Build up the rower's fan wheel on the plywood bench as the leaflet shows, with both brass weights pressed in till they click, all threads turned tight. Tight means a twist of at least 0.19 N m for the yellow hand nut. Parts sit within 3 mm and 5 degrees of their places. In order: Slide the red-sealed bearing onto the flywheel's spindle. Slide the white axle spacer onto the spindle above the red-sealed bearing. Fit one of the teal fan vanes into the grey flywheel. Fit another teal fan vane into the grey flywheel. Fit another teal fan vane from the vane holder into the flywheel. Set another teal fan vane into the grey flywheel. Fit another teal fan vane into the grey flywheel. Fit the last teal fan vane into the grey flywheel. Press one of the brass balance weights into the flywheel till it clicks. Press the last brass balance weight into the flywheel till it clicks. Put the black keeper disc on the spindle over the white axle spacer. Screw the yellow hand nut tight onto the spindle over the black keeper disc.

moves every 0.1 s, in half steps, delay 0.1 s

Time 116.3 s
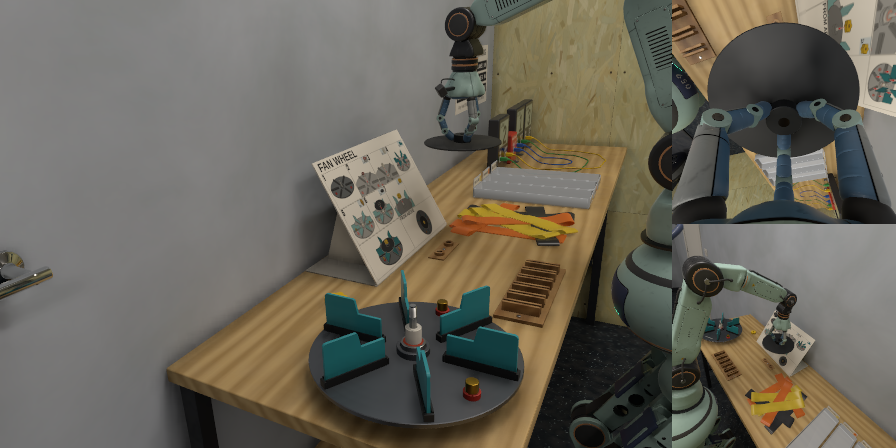C520 R573566569500600501478499597034t500476646i521512646m477513646e639479517

R481516379
R477518380
R474522379
R471524381
R468524380
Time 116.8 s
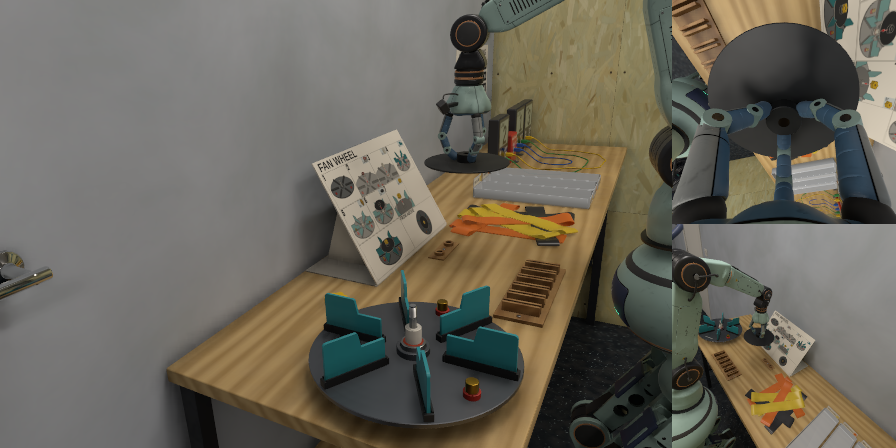C520 R567571537500600501478499597034t500476646i521512646m477513646e644476510

R466526380496500501500
R463528381
R459530384
R457530384
R455530385
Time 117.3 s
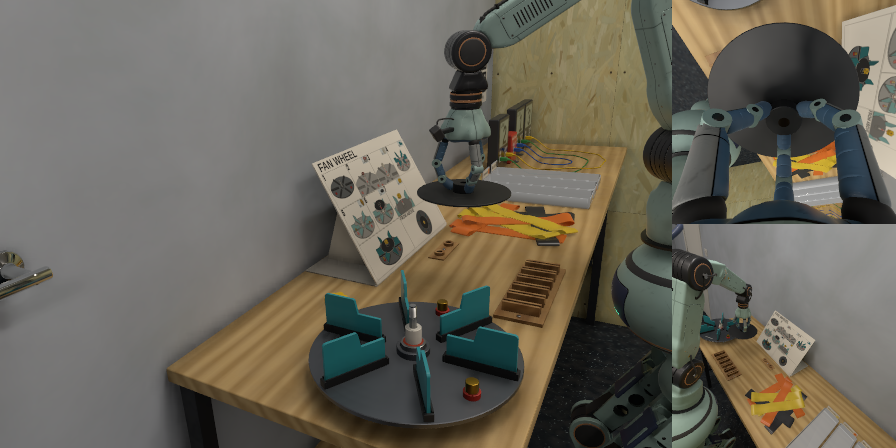C520 R558578504501600501478499597034t500476646i521512646m477513646e637478506

R453530383
R449530384
R447530386
R445530387
R443528387
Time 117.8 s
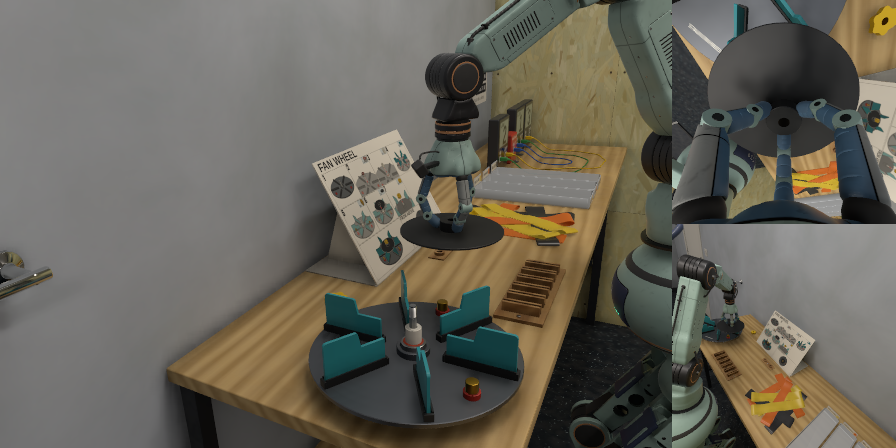C520 R545586474501600501478499597034t500476646i521512646m477513646e620485497

R439528388
R438526392
R442524402
R452524416
R465522442
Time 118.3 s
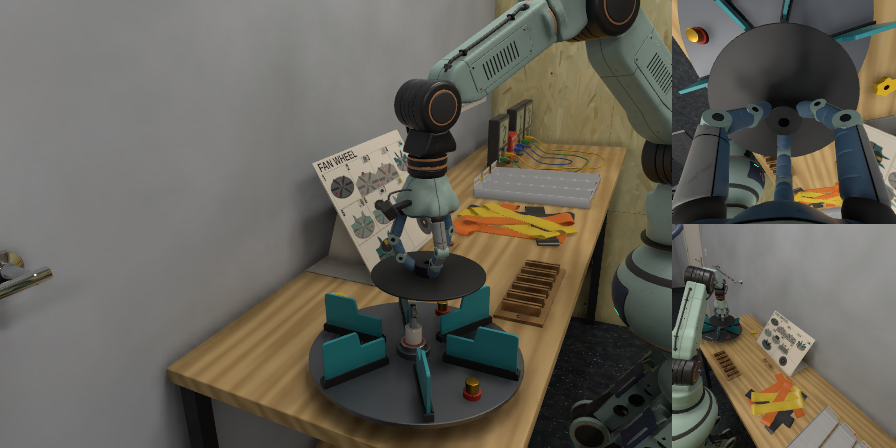C520 R530593445501600501478499597034t500476646i521512646m477513646e603500481

R476518466
R488512484
R495508495
hold
R500502500
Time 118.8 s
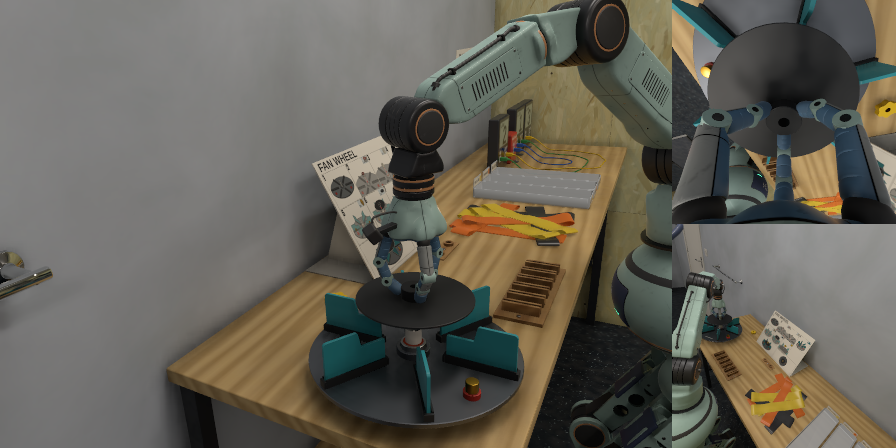C520 R524598436500600500478500597034t500476646i521512646m477513646e597508475

hold
hold
hold
R498506500
R498514500
R498514500
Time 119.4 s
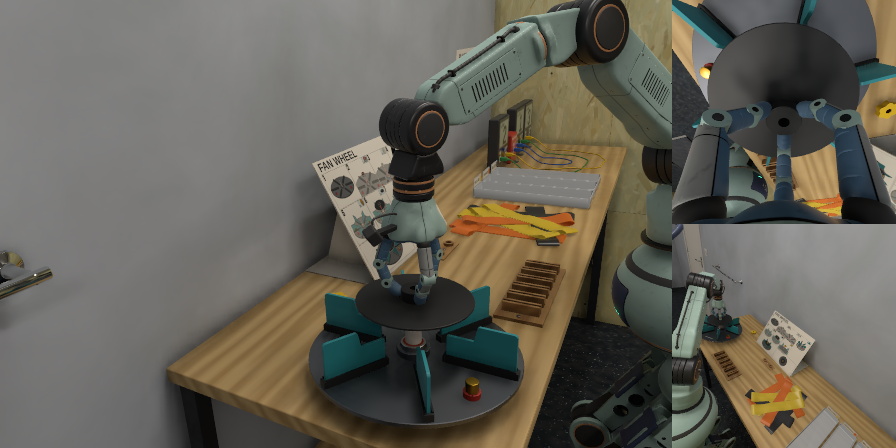C520 R524599436500600500478500597034t500476646i521512646m477513646e597509475

R500512500
R500512500
R500514500
R500522500
R500530500
